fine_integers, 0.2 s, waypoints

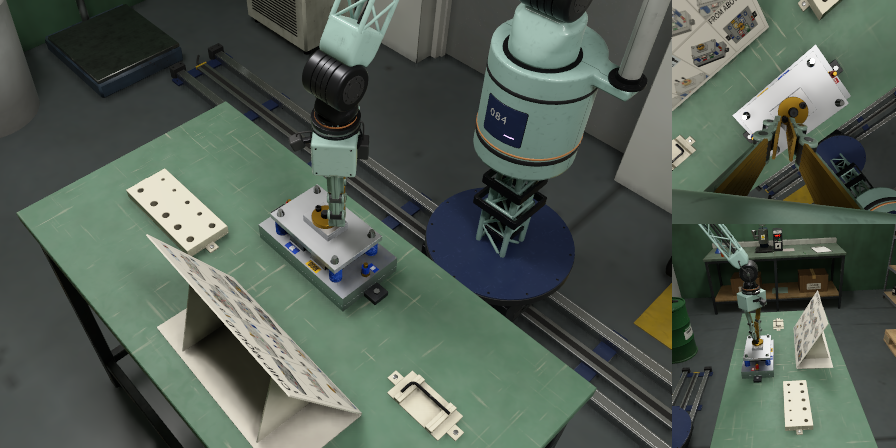R 753 29 153, 0 0 -100, -73 -68 1, 12. Base. Camera 1390 741 1198, -44 -50 -75, -74 67 -1
75328,2866,15313,28746,-12544,-11,1174,0,0,0

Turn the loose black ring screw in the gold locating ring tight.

75509,2964,15314,27514,-15056,-26,0,0,-10,-1
